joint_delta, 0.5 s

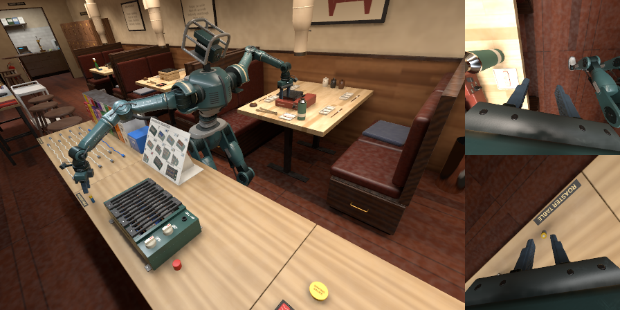R joints 83 118 -125 45 -66 56 43, -77 -825 97, -11 -18 -98, -87 49 0, 32. L joints 50 123 -65 117 104 -72 -18, 223 536 222, -1 1 -100, -26 -97 0, 52. Torso joints 418. Base. Camera 1150 -902 814, -62 57 -54, 71 69 -9

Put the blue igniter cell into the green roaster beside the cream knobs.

R564487429468508484486500
